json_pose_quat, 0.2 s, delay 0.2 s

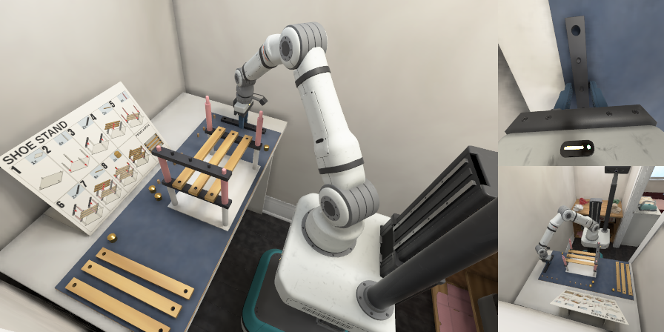R 500 -407 888, 0 0 -100, 2 100 0, 34. Base. Camera 198 428 1572, 20 -64 -74, -93 -35 6
{"arm": {"position": [0.500, -0.407, 0.888], "rotation": [0.000, 0.009, 1.000, -0.001], "gripper": 0.034}, "base": [0.000, 0.000, 0.000]}

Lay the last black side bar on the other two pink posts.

{"arm": {"position": [0.500, -0.406, 0.888], "rotation": [0.001, 0.009, 1.000, -0.002], "gripper": 0.019}}
